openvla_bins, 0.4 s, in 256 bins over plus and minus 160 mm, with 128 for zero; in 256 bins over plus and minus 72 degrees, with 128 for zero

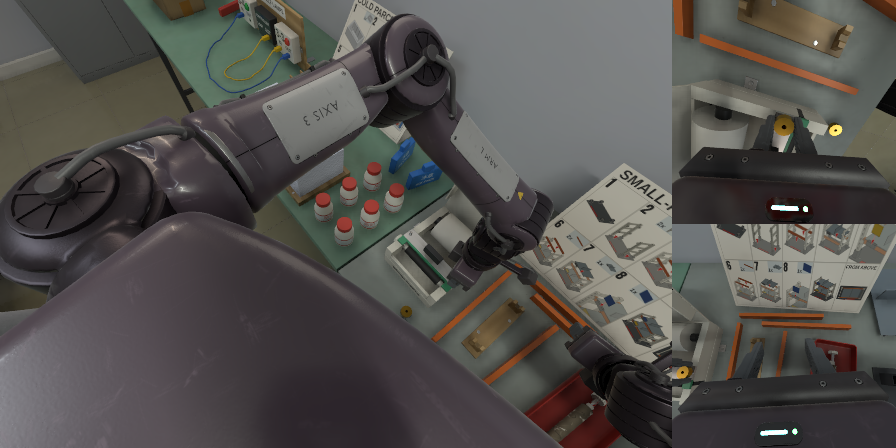R 456 210 533, 47 -2 88, 70 62 -35, 59. L 280 123 703, 0 49 87, -65 66 -37, 26. Base. Camera 766, 0 -49 -87

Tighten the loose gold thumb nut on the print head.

128 128 128 128 128 128 137 128 128 128 128 145 159 88 128 128 128
